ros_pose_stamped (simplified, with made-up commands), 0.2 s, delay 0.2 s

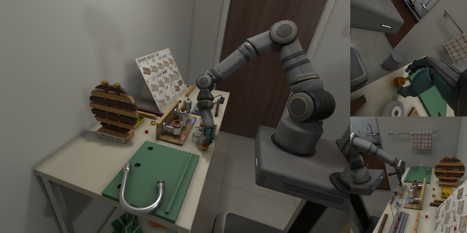R 369 63 59, 0 0 -100, -37 93 0, 43, tips 13 12 104, 20 67 105, 5 67 105. Base. Camera 303 693 493, 27 -83 -49, -94 -34 6
pose: {position: {x: 0.3694, y: 0.0626, z: 0.0585}, orientation: {x: -0.188, y: 0.982, z: 0.001, w: 0.000}}
gripper: {position: 0.0426}
thumb: {thumb_x: 0.0129, thumb_y: 0.0116, thumb_z: 0.1043}
index: {index_x: 0.0198, index_y: 0.0669, index_z: 0.1049}
middle: {middle_x: 0.0054, middle_y: 0.0666, middle_z: 0.1052}
base: {forward: 0.0000, left: 0.0000, turn_left: 0.000}

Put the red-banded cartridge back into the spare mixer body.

pose: {position: {x: 0.3700, y: 0.0628, z: 0.0247}, orientation: {x: -0.188, y: 0.982, z: 0.001, w: 0.001}}
gripper: {position: 0.0319}
thumb: {thumb_x: 0.0129, thumb_y: 0.0154, thumb_z: 0.1040}
index: {index_x: 0.0198, index_y: 0.0630, index_z: 0.1049}
middle: {middle_x: 0.0054, middle_y: 0.0632, middle_z: 0.1047}
base: {forward: 0.0001, left: -0.0001, turn_left: 0.000}
